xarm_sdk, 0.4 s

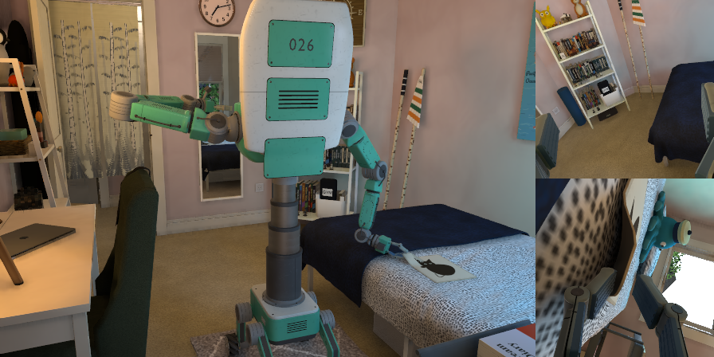R -51 -603 87, -76 -61 -24, -18 -16 97, 20. L 410 171 779, 47 -88 -7, -88 -47 -7, 116. Base. Camera -1629 629 867, 93 -31 -21, -32 -95 0
right.set_servo_cartesian([-51.3, -603.1, 86.7, 104.0, 0.6, -51.2])
right.set_gripper_position(147)
left.set_servo_cartesian([409.8, 170.5, 779.2, -135.2, -84.2, -106.6])
left.set_gripper_position(850)
base.move(0.0, 0.0, 0.0)

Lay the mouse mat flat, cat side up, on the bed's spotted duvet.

right.set_servo_cartesian([-19.8, -577.3, 98.6, 105.1, 0.4, -51.2])
right.set_gripper_position(422)
left.set_servo_cartesian([409.9, 170.6, 779.2, -135.2, -84.2, -106.5])
base.move(-0.1, -0.1, 0.0)
